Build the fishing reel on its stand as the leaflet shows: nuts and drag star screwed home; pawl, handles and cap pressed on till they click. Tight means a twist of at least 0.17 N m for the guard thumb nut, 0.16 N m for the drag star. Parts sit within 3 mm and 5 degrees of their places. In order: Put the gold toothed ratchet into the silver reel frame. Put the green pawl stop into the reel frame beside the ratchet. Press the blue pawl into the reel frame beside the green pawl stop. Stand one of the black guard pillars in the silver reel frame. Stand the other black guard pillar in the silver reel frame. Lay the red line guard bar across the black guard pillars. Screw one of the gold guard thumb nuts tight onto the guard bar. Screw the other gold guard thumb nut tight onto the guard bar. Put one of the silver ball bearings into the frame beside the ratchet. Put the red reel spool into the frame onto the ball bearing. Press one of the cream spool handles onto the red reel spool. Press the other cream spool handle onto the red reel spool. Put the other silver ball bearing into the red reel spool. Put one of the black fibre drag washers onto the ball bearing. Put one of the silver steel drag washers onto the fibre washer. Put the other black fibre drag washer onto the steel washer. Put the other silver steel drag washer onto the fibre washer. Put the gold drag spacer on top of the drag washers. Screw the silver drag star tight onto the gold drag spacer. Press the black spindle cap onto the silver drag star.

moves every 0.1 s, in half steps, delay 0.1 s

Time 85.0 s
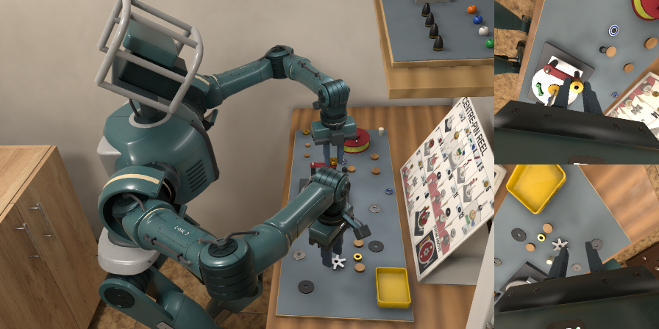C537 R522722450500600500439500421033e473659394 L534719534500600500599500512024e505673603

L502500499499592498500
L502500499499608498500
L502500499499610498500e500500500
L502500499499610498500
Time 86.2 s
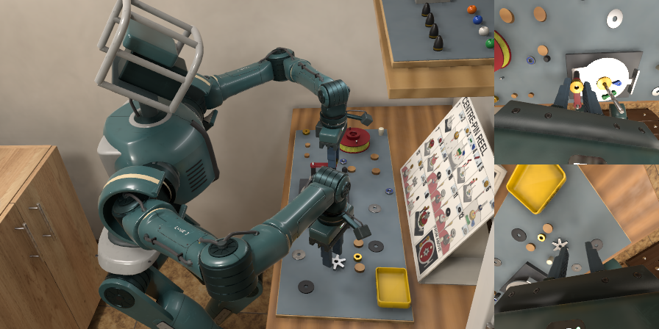C537 R522722450500600500439500421033e473659394 L534719534500600500442500419024e505675603

L500502500498608499500
L500502500499610498500
L500502500500608500500e501498502
L500502500500608500500
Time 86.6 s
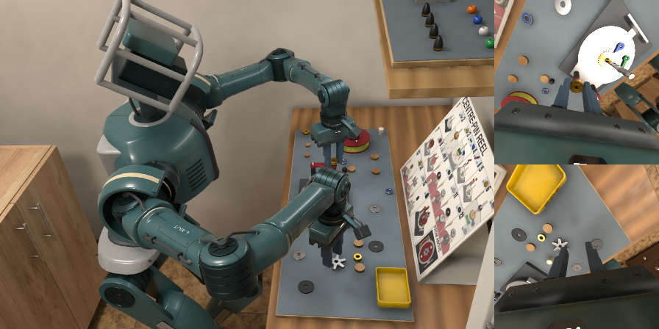C537 R522722450500600500439500421033e473659394 L534719534500600500403500478024e505676603

L501502502500608500500
L501502502500608500500
L502502499499610498500e501500502
L502502499498608499500
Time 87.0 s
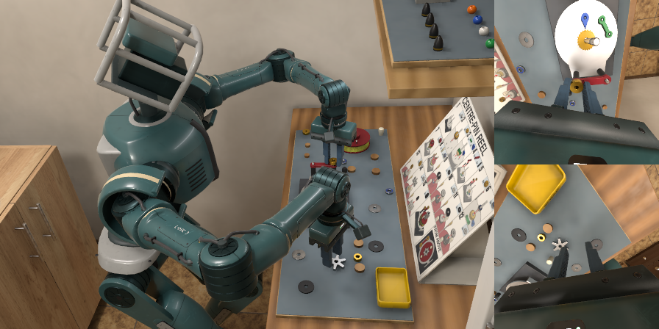C537 R522722450500600500439500421033e473659394 L534720534500600500424500565024e505675603

L502502499498608499500
L502502499499608498500
L502502499499608498500e501498502
L502502499498610499500
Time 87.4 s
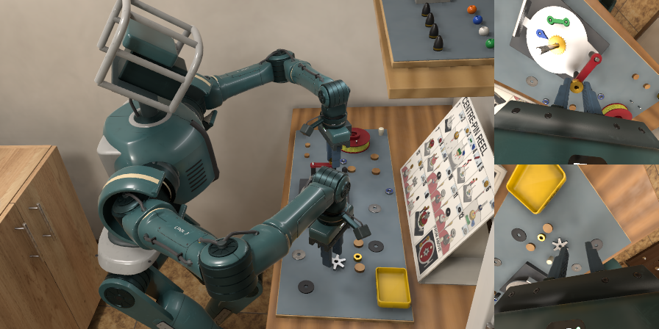C537 R522722450500600500439500421033e473659394 L534720534500600500496500600024e505676603

L502502499498610499500
L502502499498610499500
L502502499498602499500e499496504
L502502499498568501500
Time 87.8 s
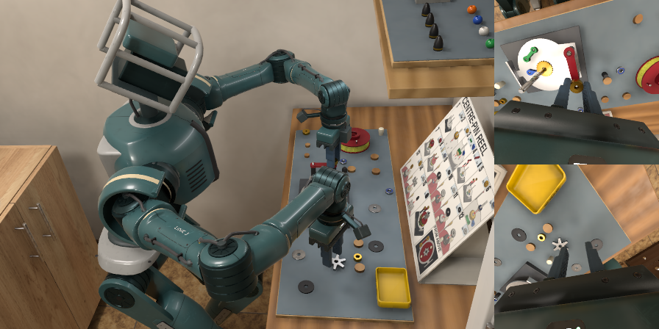C537 R522722450500600500439500421033e473659394 L534720534500600500571500570024e505676603

L502502499500532500515
L502502499500512500511
hold
hold
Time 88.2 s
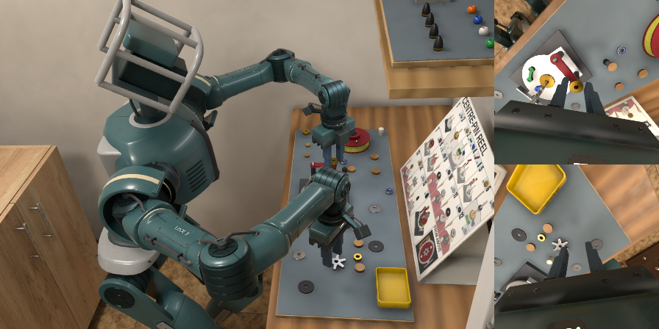C537 R522722450500600500439500421033e473659394 L534720534500600500586500551035e505676603

L498498501
hold
hold
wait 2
L500500500500452500500
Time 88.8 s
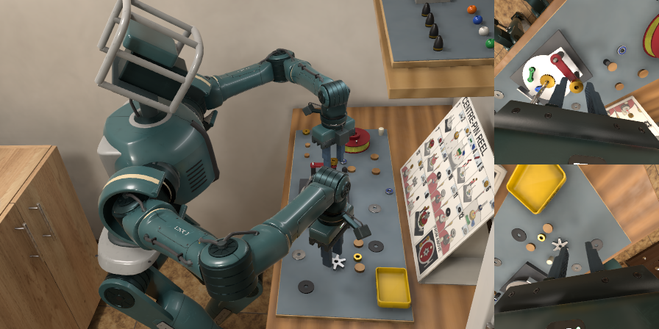C537 R522722450500600500439500421033e473659394 L534720534500600500586500552035e505676603

L500500500500404500500
L500500500500388500500
L500500500500386500500
L500502500501386502500e501496502
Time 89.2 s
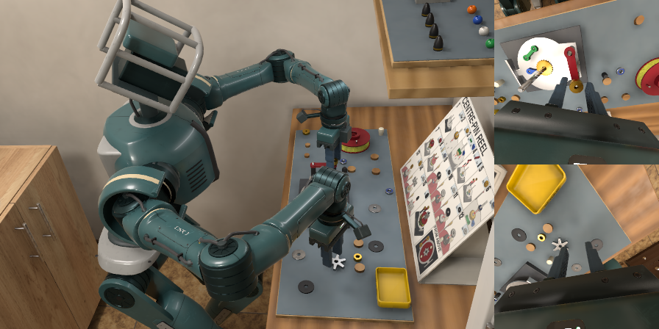C537 R522722450500600500439500421033e473659394 L534720534500600500544500590035e505676603

L500502500501388502500
L502500499500386500500
L500500500502386499500
L500500500501386502500e502496499
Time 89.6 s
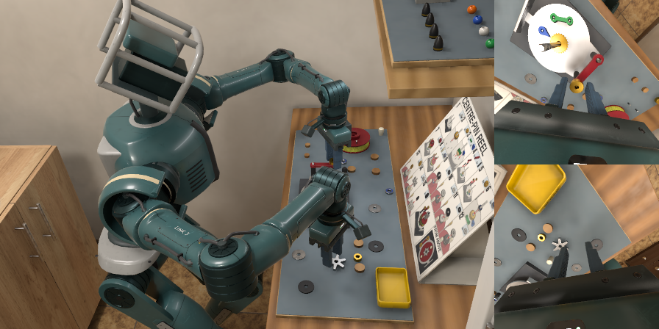C537 R522722450500600500439500421033e473659394 L534720534500600500450500587035e505676603

L500500500501386502500
L500498500501386502500
L500500500500386500500e502496499
L500500500500386500500
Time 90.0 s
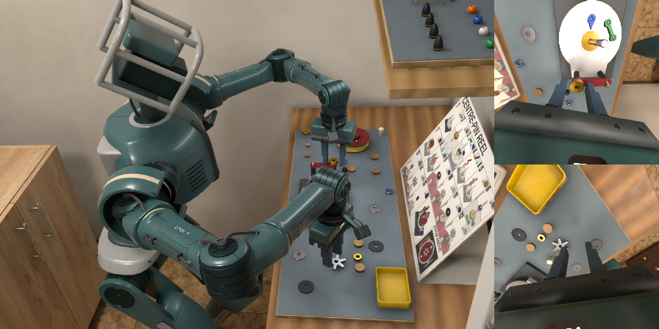C537 R522722450500600500439500421033e473659394 L534720534500600500402500518035e505675603

L500500500501386502500
Re501500502 L500500500501386502500e500496500
L500500500501396502480
L500500500500432500500
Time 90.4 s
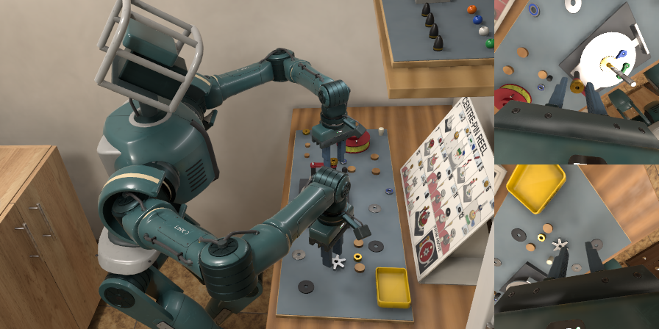C537 R522722450500600500439499421033e473659394 L534720534500600500423500437034e505675603

L500500500500474500500
hold
hold
L500500500500542500500
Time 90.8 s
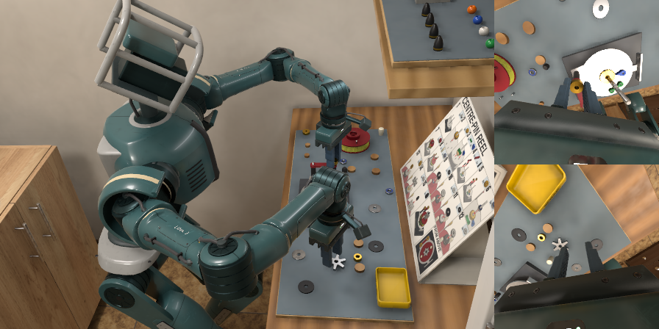C537 R522722450500600500439500421033e473659394 L534720534500600500437500422024e505675603

L500500500500582500500
L500500500499596498500e500500500
L500500500499596498500
L500500500499596498500
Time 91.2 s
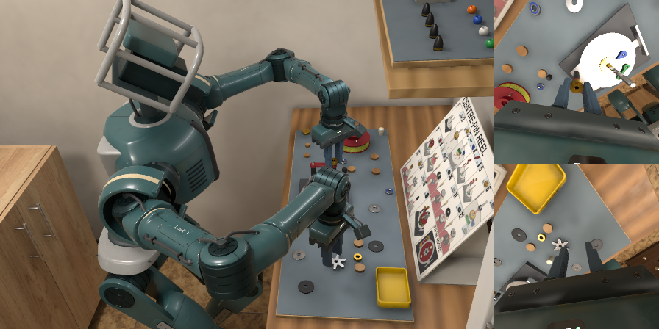C537 R522722450500600500439500421033e473659394 L534720534500600500405500469024e505675603

L500500500499596498500e502500499
L500500500499596498500
L500500500499592498500
L502500499499574498500
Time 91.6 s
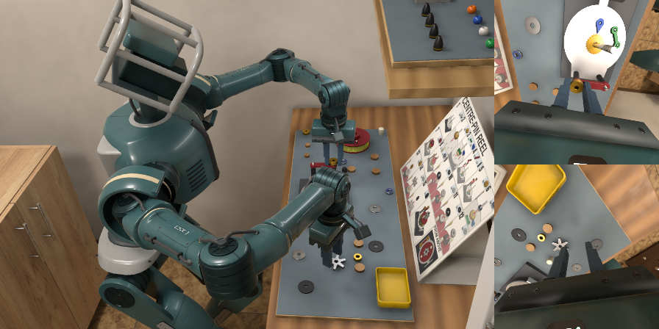C537 R522722450500600500439500421033e473659394 L534720534499600500409500541024e505676603

L502500499499552498500e501496502
L502500499499544498500
L502500499498542499500
L500500500498540499500
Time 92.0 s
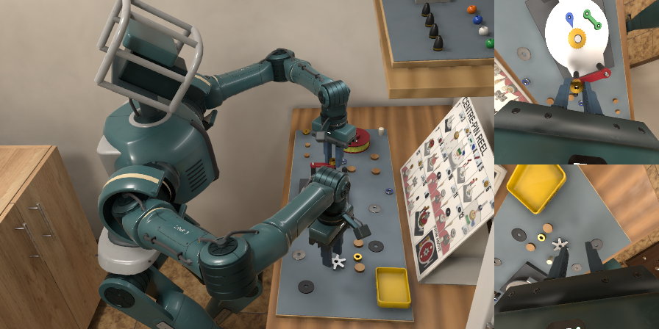C537 R522722450500600500439500421033e473659394 L534720534500600500433499574024e505676603

L502500499499540498500
L502500499500540500500
L502500499500540500500
L502500499499540498500
